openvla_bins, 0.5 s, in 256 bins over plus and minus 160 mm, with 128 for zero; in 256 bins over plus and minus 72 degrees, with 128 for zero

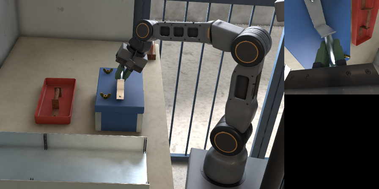R -73 -65 1386, -49 76 42, -87 -41 -28, 14. Base. Camera 1648, 6 -85 -53

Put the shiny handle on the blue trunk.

127 131 130 128 128 128 104 128 128 128
